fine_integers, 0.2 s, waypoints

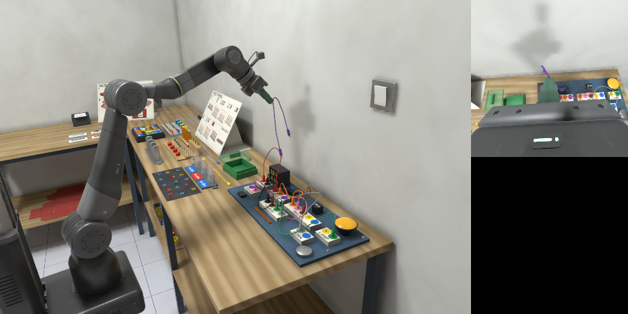R 769 27 1186, 68 -7 -73, -9 -100 1, 0. Base. Camera 52 -1012 1483, 44 81 -38, 87 -49 -6
76918,2683,118597,28821,-1281,11296,0,0,0,0

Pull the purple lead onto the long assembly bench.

70196,3990,118628,29619,-1498,9410,0,-2,7,1
